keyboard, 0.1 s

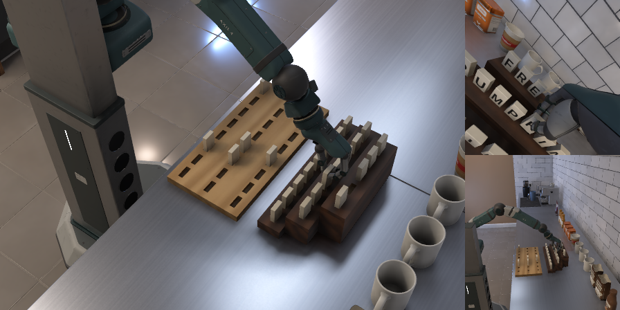R 192 1118 902, -4 100 -5, 81 0 -59, 7, tips 16 35 124, 24 58 125, 6 57 125. Base. Camera 2099, -2 76 65, 100 2 0

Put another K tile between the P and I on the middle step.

> f1 q1 x7
